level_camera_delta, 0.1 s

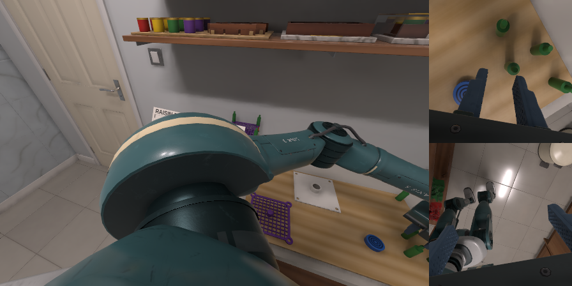R 317 110 -326, 0 100 0, 22 0 -98, 110. L 570 485 195, 30 94 15, 45 0 -90, 32. Base. Head 77 38. Camera 588, 0 62 79, 100 0 0

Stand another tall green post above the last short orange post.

R500500500500500500500 L512505487500501499500 B500500500 E500500
